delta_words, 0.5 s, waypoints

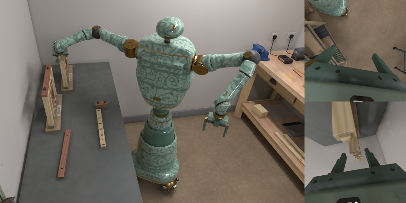R -628 914 1746, -17 70 69, -97 0 -25, 56. L 439 1013 1093, 0 100 0, 93 0 -36, 110. Base. Camera 2021, 4 60 80, 100 -7 0

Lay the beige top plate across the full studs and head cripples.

R right 44 up 30 near 64 tipnear 2 ccw 20 tipright 1 close 1 L right 0 B500500500
